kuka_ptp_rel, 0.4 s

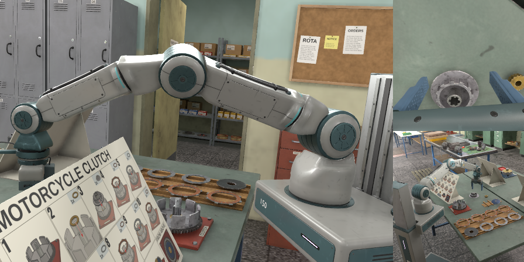R joints 4 67 -21 54 22 63 -25, 729 -151 63, 0 0 -100, 5 -100 0, 98. Torso joints 597. Base. Camera 604 668 415, -30 -94 -17, -95 29 8

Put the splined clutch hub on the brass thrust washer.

PTP_REL {A1 -1.70, A2 -7.47, A3 0.74, A4 15.70, A5 -0.14, A6 -7.89, A7 -3.58}
